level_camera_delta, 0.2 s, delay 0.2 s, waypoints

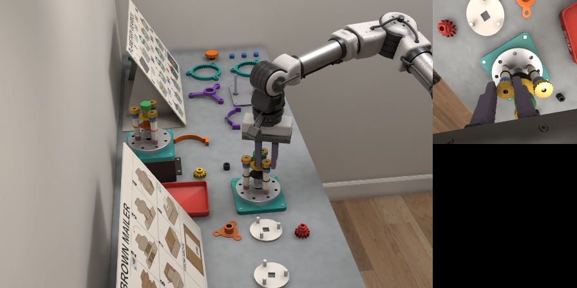R 99 814 1149, 0 100 0, -98 0 20, 24. Base. Camera 1740, -1 55 83, 100 3 0

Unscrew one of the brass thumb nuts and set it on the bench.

R503500501500419500490 B500500500
